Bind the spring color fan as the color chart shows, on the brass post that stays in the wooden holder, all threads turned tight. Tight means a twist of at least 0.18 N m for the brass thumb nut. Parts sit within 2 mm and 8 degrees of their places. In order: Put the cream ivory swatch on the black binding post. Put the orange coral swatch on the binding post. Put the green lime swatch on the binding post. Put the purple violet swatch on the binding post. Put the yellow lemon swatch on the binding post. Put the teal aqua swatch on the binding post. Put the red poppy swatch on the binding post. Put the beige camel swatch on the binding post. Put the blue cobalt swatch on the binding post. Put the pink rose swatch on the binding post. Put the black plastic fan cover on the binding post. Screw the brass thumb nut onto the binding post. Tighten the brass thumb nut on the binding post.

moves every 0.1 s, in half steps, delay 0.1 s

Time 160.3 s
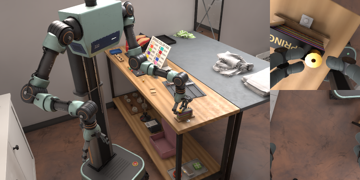C531 R438706464500600500561500579126t500425646i512574647m488574647e367644501 L556727557500600500444500417031t500525629i512477631m488477631e495658608

L502498501500392500500
L502498504500390500500
L500498503498390499500
L500500503498400499500t500493500i500506499m500505499
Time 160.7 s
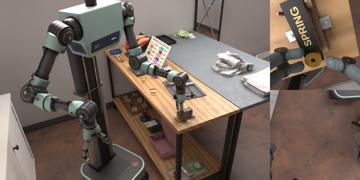C531 R438706464500600500561500579126t500425646i512574647m488574647e367644501 L556727557500600501508501400031t500525629i512477631m488477631e495658608

L500506503500428500500m500505499
L500508503500458500500m500505500
L500504503500482500500i500505500m500505500
Lt500503500i500500501m500504500
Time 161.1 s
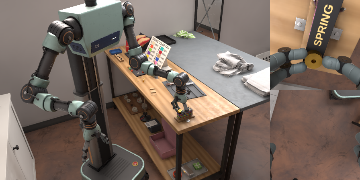C531 R438706464500600500561500579126t500425646i512574647m488574647e367644501 L556728557500600500560500420020t500519629i512481630m488482630e496657608

Lt500502500i500501500m500500499
Lt500498498i500503498m500501499
L499498502500520500500m500501499
L499498502500564500500t500496499i500503499m500503500
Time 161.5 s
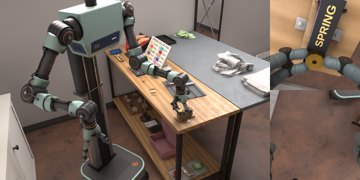C531 R438706464500600500561500579126t500425646i512574647m488574647e367644501 L556728558500600500559500419020t500520629i512483630m488483630e496658608

L499498502500600500500i500504499m500503499
L499498502500616500500t500496499m500504499
L497498500500616500500t500495498i500505498m500504498
L497498500500616500500
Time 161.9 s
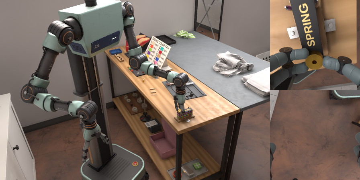C531 R438706464500600500561500579126t500425646i512574647m488574647e367644501 L556728558500600501494501400019t500519629i512483631m488484630e495658608

L497498503500616500500m500505498
L497498503500618500500t500494497i500506497m500506497
L497498503500618500500
L497498503499616502500t500493497i500507497m500507497
